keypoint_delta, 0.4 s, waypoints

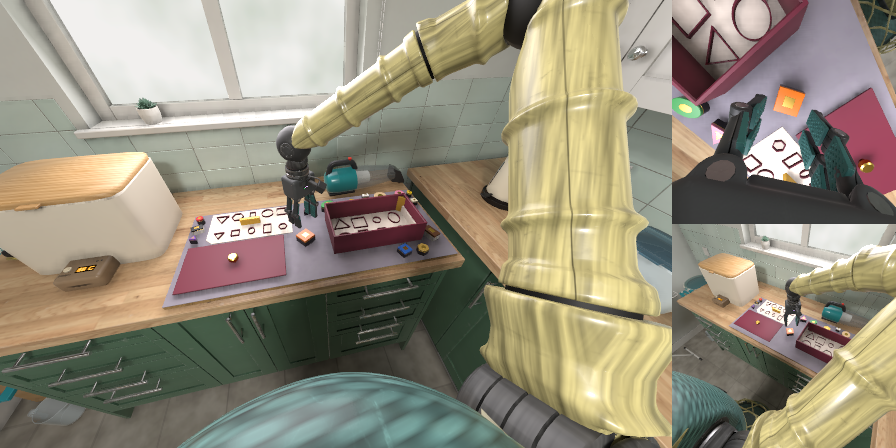R -105 463 553, 0 100 0, -66 0 -75, 55. Base. Head -20 42. Camera 582, 0 67 74, 100 0 0

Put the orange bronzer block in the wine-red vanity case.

R501563491500500499499500500
